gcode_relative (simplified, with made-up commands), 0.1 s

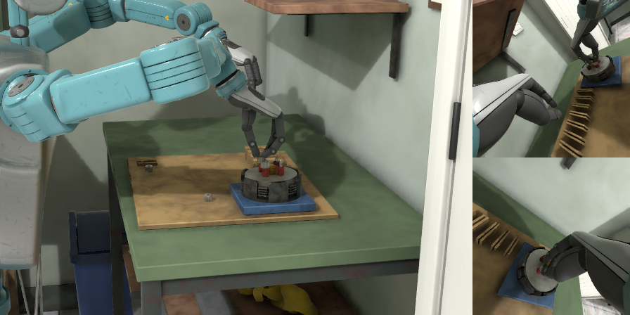R 555 -279 115, 0 1 -100, 88 -48 0, 4, tips 15 36 125, 24 57 126, 6 54 123. L 624 -66 175, 14 -21 -97, -53 81 -26, 1, tips 16 -35 124, 16 -59 125, 7 -43 74. Base. Camera -154 -1614 561, 42 86 -29, 90 -44 1

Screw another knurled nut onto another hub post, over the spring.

T1 G91 G1 X-0.4 Y0.5 Z-0.1 A-0.2 B-0.3 C-11.8 S6.0
T2 G91 G1 X0.0 Y0.0 Z0.0 A0.0 B0.0 C0.0 S1.4
